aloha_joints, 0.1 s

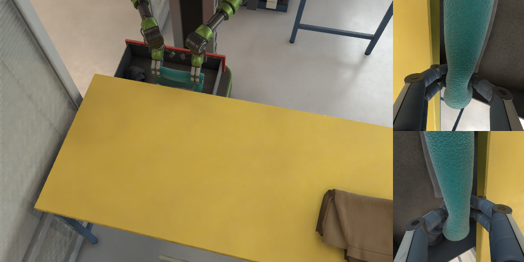R joints -32 -18 102 8 -98 33, 327 -83 810, 41 -1 -91, 91 -1 41, 15, tips 0 -16 144, 12 17 146, -12 16 146. L joints -26 -20 104 7 -99 26, 329 114 810, 41 0 -91, -91 1 -41, 17, tips 0 17 144, 12 -18 146, -12 -17 146. Torso joints 738. Base. Camera 1400 408 2328, -46 -13 -88, -22 97 -3
[-0.449, -0.342, 1.814, 0.119, -1.724, 0.446, 0.13, 0.000, 0.017, 0.144, 0.012, -0.018, 0.146, -0.012, -0.017, 0.146, -0.561, -0.309, 1.787, 0.148, -1.711, 0.575, 0.12, 0.000, -0.016, 0.144, 0.012, 0.017, 0.146, -0.012, 0.016, 0.146, 0.738, 0.000, 0.000, 0.000]

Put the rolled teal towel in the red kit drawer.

[-0.444, -0.338, 1.777, 0.117, -1.691, 0.436, 0.02, 0.000, 0.015, 0.144, 0.012, -0.015, 0.145, -0.012, -0.013, 0.145, -0.565, -0.301, 1.747, 0.148, -1.678, 0.573, 0.01, 0.000, -0.015, 0.144, 0.012, 0.015, 0.145, -0.012, 0.014, 0.145, 0.738, 0.000, 0.000, 0.000]
